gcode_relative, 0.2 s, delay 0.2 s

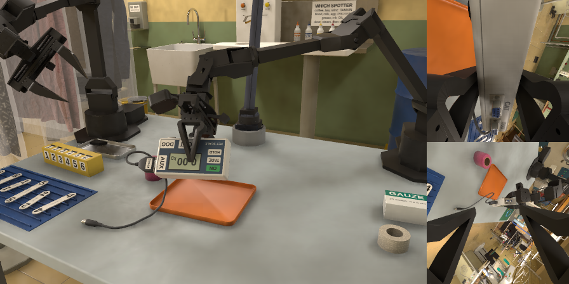R 390 -286 240, -10 79 -61, -51 48 72, 64. L 420 -1 118, 64 7 -77, 77 2 64, 33. Camera 1005 264 397, -87 -33 -36, -34 94 -3

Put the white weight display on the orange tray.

T1 G91 G1 X0.0 Y0.1 Z0.0 A0.0 B0.1 C-0.1 S63.6
T2 G91 G1 X-5.6 Y1.8 Z-23.4 A0.3 B-0.9 C2.8 S27.7
